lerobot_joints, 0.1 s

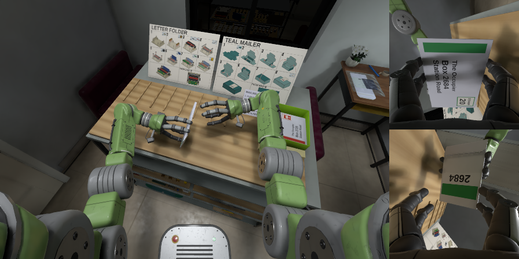R joints 11 16 50 22 121 -132 -63, 572 -53 152, -8 96 -28, -28 24 93, 96, tips 18 -57 147, 18 55 147, -18 55 147, -18 -53 146. L joints 10 2 60 25 129 -142 -55, 499 39 133, -20 -95 -24, 24 19 -95, 115, tips 18 66 147, 18 -65 147, -18 -64 147, -18 66 146. Torso joints 728. Base. Head 0 55. Camera 107 0 714, 57 0 -82, 0 -100 0
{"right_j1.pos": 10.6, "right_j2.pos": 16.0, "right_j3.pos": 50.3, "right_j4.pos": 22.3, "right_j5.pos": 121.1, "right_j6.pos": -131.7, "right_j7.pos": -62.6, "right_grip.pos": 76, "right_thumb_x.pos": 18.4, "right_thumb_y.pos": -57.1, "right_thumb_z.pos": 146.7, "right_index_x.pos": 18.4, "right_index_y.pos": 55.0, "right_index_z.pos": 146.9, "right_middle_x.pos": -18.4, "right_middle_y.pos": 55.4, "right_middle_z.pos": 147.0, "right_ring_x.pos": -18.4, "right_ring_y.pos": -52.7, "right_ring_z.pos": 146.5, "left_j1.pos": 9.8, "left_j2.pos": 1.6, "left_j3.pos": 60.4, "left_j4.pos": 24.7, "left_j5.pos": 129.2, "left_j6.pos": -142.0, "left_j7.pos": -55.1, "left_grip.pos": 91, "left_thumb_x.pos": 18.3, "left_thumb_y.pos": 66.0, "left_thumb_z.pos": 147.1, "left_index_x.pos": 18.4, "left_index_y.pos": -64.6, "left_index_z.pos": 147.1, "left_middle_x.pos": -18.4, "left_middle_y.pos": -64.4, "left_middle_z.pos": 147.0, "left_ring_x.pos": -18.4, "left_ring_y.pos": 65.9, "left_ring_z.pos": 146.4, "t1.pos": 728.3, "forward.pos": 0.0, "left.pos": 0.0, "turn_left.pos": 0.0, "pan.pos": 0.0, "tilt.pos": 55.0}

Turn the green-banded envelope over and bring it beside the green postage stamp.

{"right_j1.pos": 10.0, "right_j2.pos": 10.9, "right_j3.pos": 56.4, "right_j4.pos": 28.6, "right_j5.pos": 115.4, "right_j6.pos": -136.3, "right_j7.pos": -64.6, "right_grip.pos": 65, "right_thumb_x.pos": 18.4, "right_thumb_y.pos": -51.1, "right_thumb_z.pos": 146.7, "right_index_x.pos": 18.4, "right_index_y.pos": 44.0, "right_index_z.pos": 146.9, "right_middle_x.pos": -18.4, "right_middle_y.pos": 44.4, "right_middle_z.pos": 147.0, "right_ring_x.pos": -18.4, "right_ring_y.pos": -40.7, "right_ring_z.pos": 146.5, "left_j1.pos": 9.4, "left_j2.pos": 4.4, "left_j3.pos": 61.9, "left_j4.pos": 23.2, "left_j5.pos": 127.4, "left_j6.pos": -153.4, "left_j7.pos": -55.5, "left_grip.pos": 79, "left_thumb_x.pos": 18.3, "left_thumb_y.pos": 52.0, "left_thumb_z.pos": 149.5, "left_index_x.pos": 18.4, "left_index_y.pos": -41.3, "left_index_z.pos": 149.8, "left_middle_x.pos": -18.4, "left_middle_y.pos": -40.3, "left_middle_z.pos": 149.7, "left_ring_x.pos": -18.4, "left_ring_y.pos": 40.9, "left_ring_z.pos": 149.3, "t1.pos": 728.3, "forward.pos": 0.0, "left.pos": 0.0, "turn_left.pos": 0.0, "pan.pos": 0.0, "tilt.pos": 55.0}
